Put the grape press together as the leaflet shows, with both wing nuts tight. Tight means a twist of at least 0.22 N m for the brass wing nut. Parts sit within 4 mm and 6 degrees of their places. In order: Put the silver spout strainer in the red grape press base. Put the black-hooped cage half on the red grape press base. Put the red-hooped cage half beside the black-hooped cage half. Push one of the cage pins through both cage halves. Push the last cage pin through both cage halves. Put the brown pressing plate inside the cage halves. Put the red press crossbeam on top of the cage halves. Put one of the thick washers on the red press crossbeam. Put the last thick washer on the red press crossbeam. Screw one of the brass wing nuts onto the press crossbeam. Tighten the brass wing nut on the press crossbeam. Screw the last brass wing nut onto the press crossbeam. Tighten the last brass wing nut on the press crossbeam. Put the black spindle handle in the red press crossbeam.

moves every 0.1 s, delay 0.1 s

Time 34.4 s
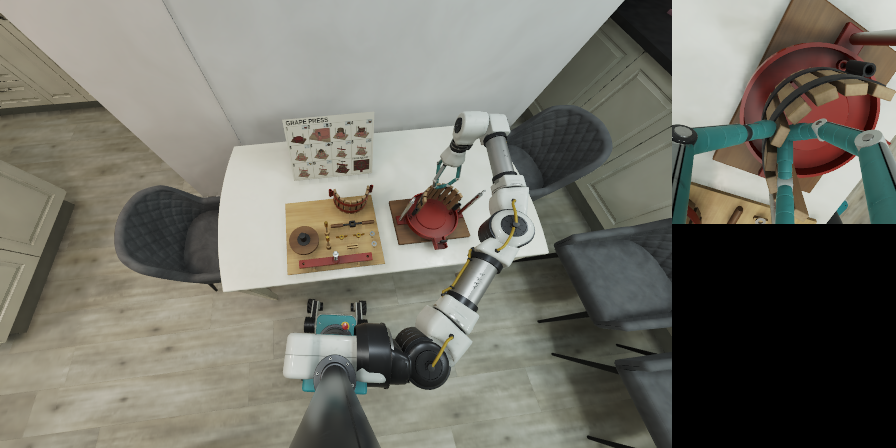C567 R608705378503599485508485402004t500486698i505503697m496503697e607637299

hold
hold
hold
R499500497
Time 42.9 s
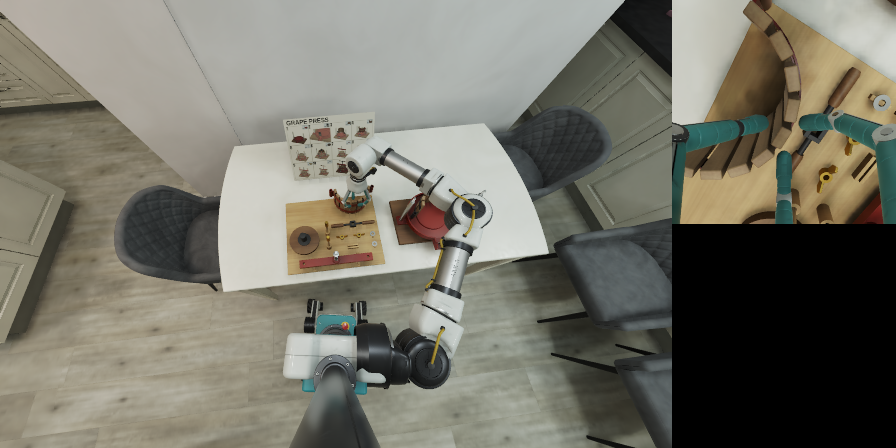C567 R519721369500600500510500401034t500476699i520511699m480512700e588640313

Rt500512500i490495500m510494500
Rt500503500i498499500m501499500
Rt500509497i489494496m512493496
Rt500519492i476485488m525485488
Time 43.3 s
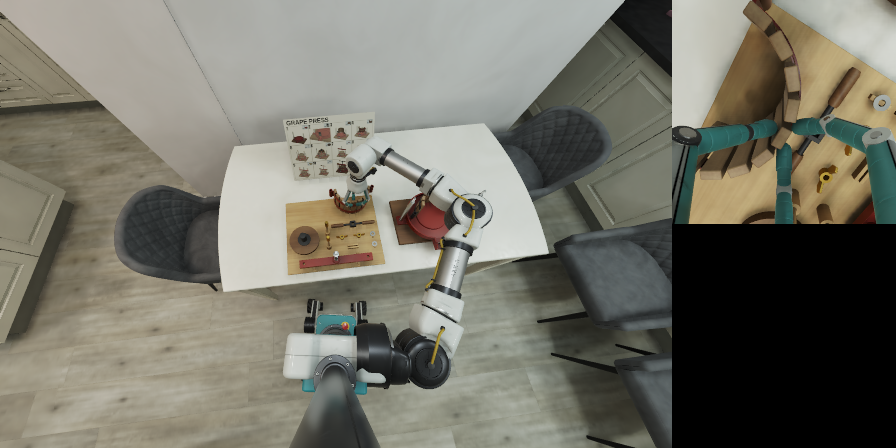C567 R519721369500600500510500401017t500486700i513508700m487507700e588640313

Rt500531486i462478479m539478479
Rt500533485i471478483m530478482
Ri473478484m527478483
Ri474477484m526476483
R499497499t500530487
R499494499i475476484m526475483
R499490499
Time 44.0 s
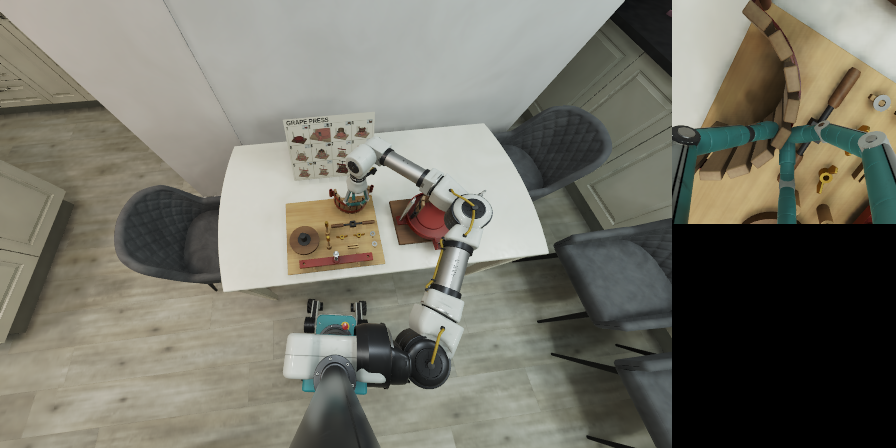C567 R519721368500600500510500401004t500488698i504506696m496506697e588640313

R499483499i475476484m525475483
R499477499t500531486i470480482m531479481
R499477499
R499479499
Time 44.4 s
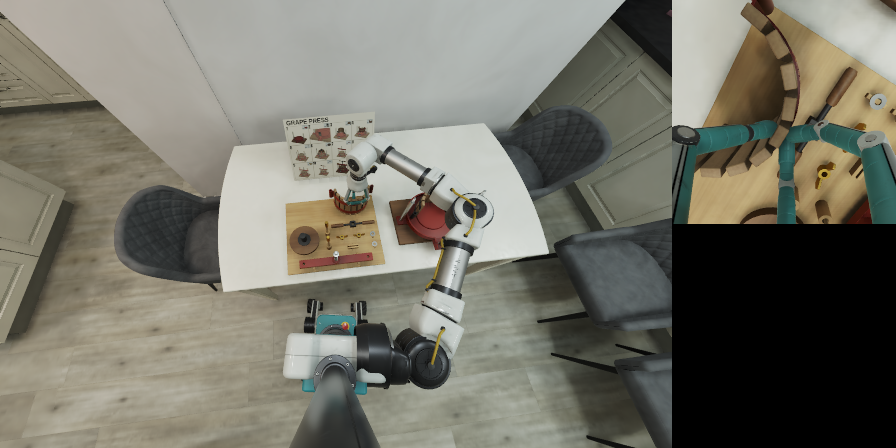C567 R519718368500600500510500401004t500487698i504505696m497505697e588639312

R499486499m530479481
hold
hold
hold
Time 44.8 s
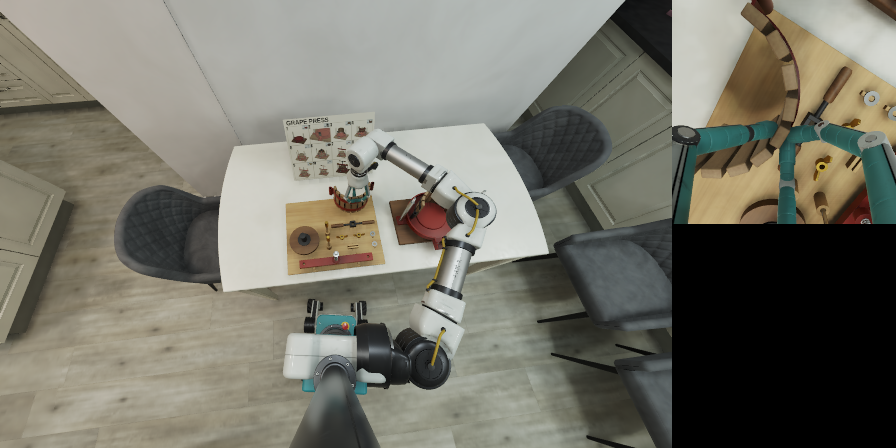C567 R519713368500600500510500401004t500487698i504505696m497506697e588637312

hold
R499491498
R500482498
R503467498501500500500
R509453499502500500500
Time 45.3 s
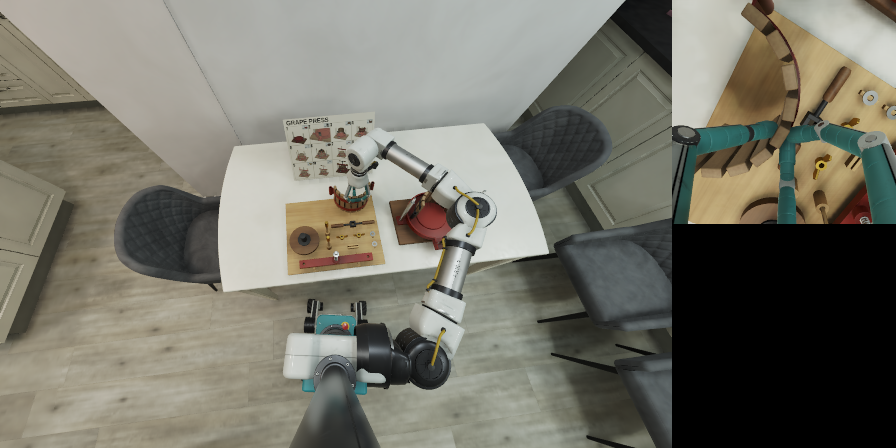C567 R519712368500600500510500401004t500487698i504506696m497506697e588636312

R519444499
R531440498502500500500
R543445498503500500500
R553452498
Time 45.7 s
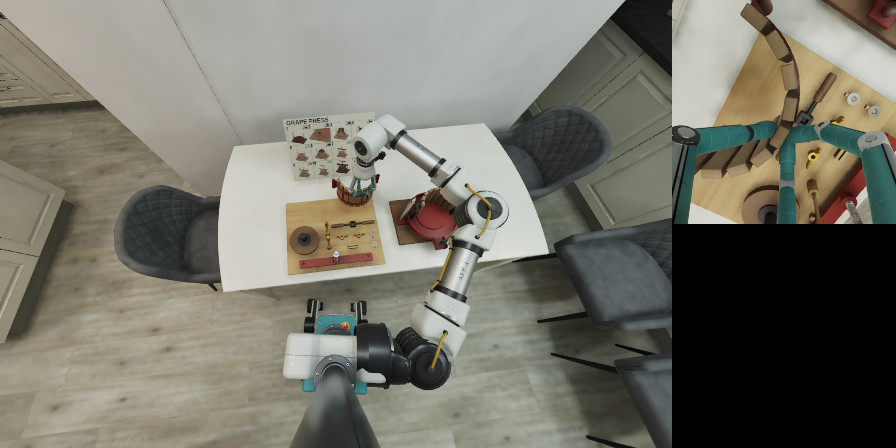C567 R524696368500600501510501401004t500487698i504505696m497506696e591630309

R561462498503500500500e536490473
R566471498e538493470
R570477498502501500500
R571482498502501500500
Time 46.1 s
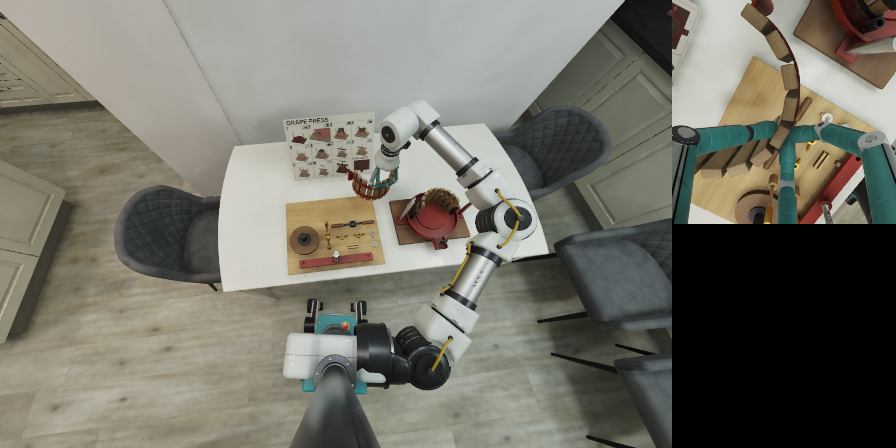C567 R540685368500600504510504401004t500487698i504505696m497506696e602625300

R572484499503501500500
R571485498503500500500
R572485496
R571484494503500500500
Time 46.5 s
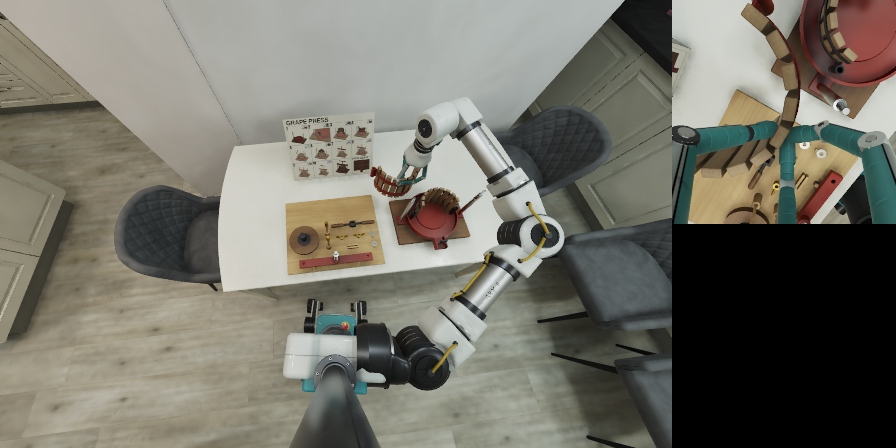C567 R565679368499600506509506401004t500487698i504506696m497506696e613626290

R571484490
R570485485503500499500e527504465
R566485475503500499500e528505461
R560485465e529507456
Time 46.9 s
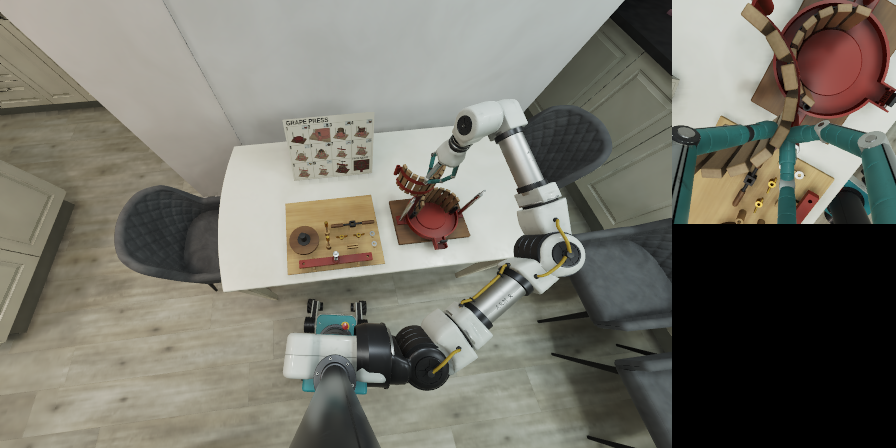C567 R588675366499600508509508401005t500487698i504506696m497506696e621628280

R550487452503500500500e531512450
R540492442e531517445
R530507441502500500500e530523441
R522522445502501500500
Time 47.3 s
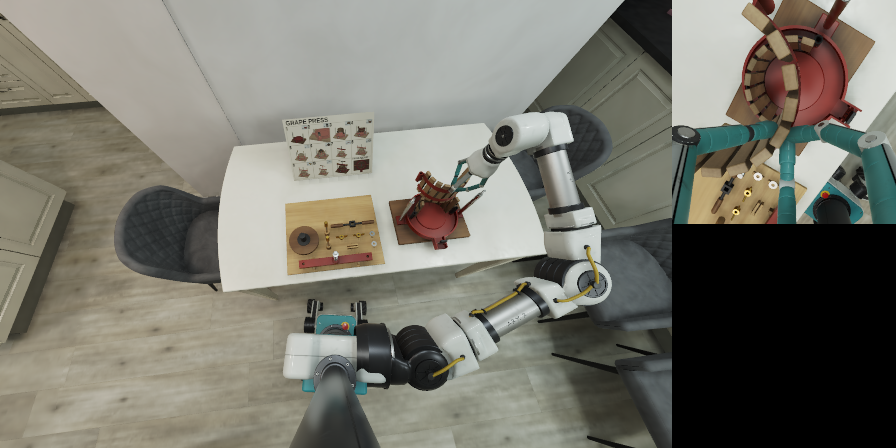C567 R605672353499599511509511401004t500487698i504506696m497506697e630630264

R514537460
R507546475501500500500
R502549488
R499548495
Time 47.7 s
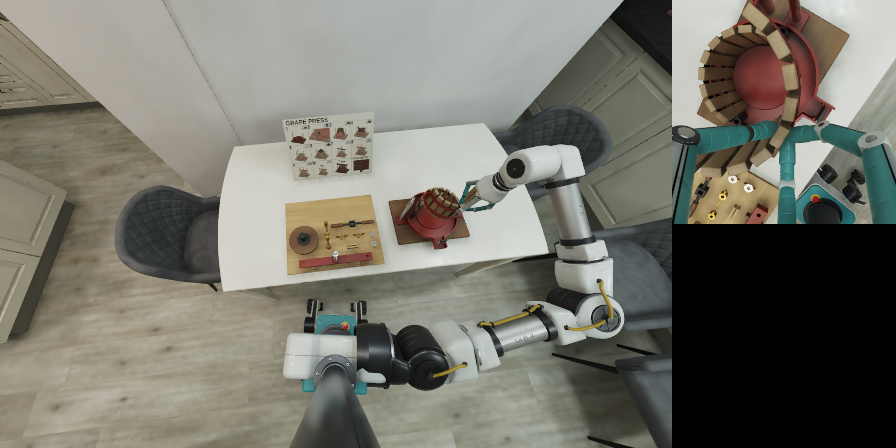C567 R611682339499599513509513401005t500487698i504506696m497506696e637639250

R498546497
R499544498
R499536498
R499527499
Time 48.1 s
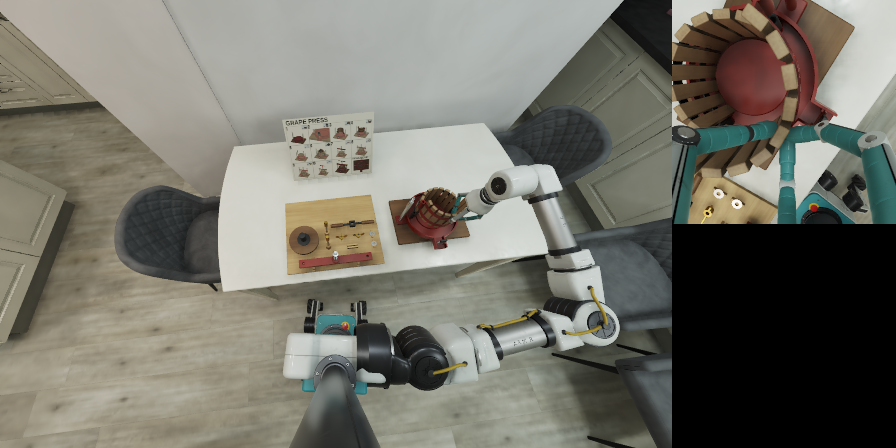C567 R611698338500599512509512401005t500487698i504506696m497506696e638644246

R498515499
hold
hold
hold
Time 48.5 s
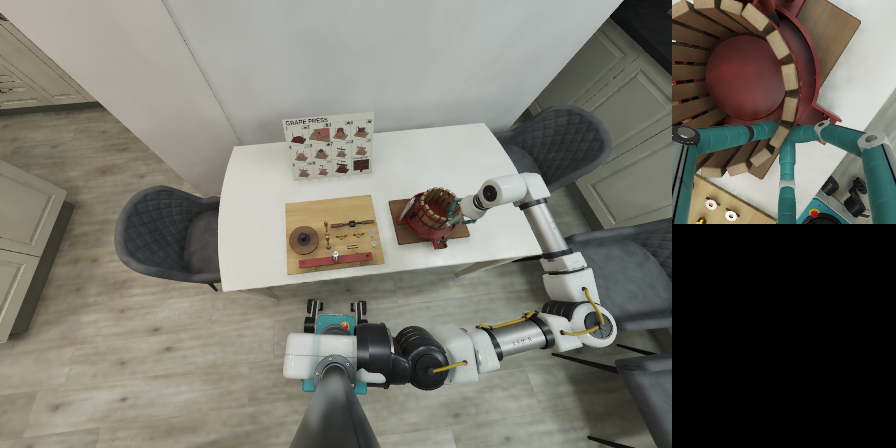C567 R611705338499599513509513401005t500487698i504506696m497506696e639646245

hold
R499501500
R499505502500501500500
R499508504
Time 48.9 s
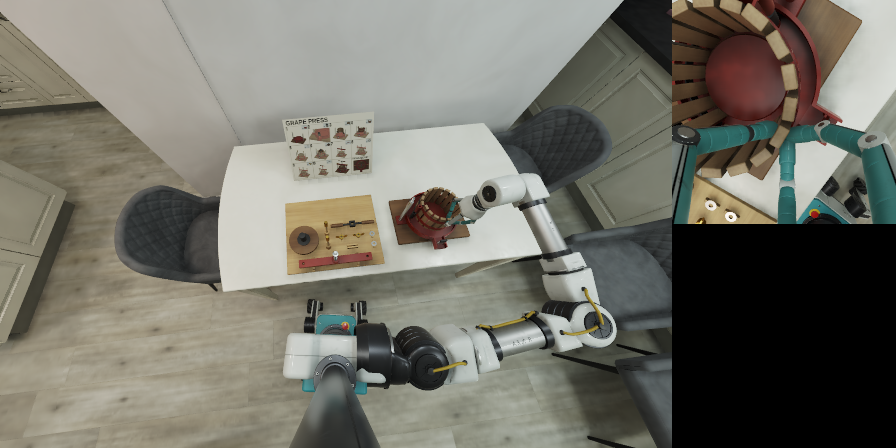C567 R611706338499599513509513401005t500487698i504506696m497506696e639646245

R498509504
R498509503
R498509501
R499507500
